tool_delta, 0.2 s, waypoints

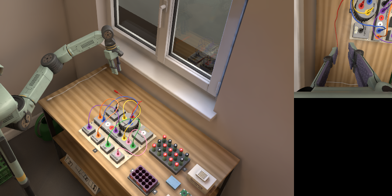R -137 1128 1338, 20 97 -17, -63 0 -78, 28. Base. Camera 2170, 3 71 70, 100 -4 0

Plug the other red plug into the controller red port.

R488497512498494507500 B500500500
